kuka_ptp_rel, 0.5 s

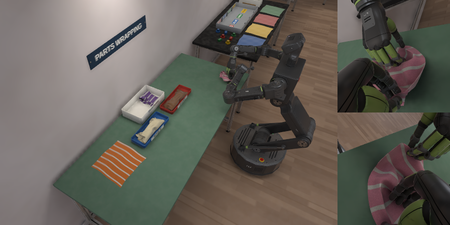R joints 63 40 -61 87 102 -84 -68, 462 -143 15, 1 0 -100, -31 95 0, 37, tips 15 20 124, 21 72 125, 4 72 125, -13 72 122, -28 74 109. L joints 70 28 -76 122 50 -76 46, 399 -25 57, 2 -2 -100, -71 71 -2, 0, tips 16 -42 122, 20 -57 125, 4 -56 124, -12 -52 122, -28 -54 109. Torso joints 344. Base. Camera -4 1684 1407, 37 -58 -73, -85 -53 -1

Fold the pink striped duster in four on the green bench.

R: PTP_REL {A1 -0.06, A2 -0.17, A3 -0.05, A4 0.50, A5 -0.19, A6 0.23, A7 0.59}
R: GRIP(23.5)
R: SET_thumb({thumb_x -0.2, thumb_y 3.2, thumb_z 0.1})
R: SET_index({index_x -0.1, index_y -6.9, index_z 0.0})
R: SET_middle({middle_x 0.0, middle_y -7.5, middle_z 0.1})
R: SET_ring({ring_x 0.0, ring_y -9.8, ring_z 0.0})
R: SET_little({little_x -0.2, little_y -8.0, little_z 0.0})
L: GRIP(0.2)
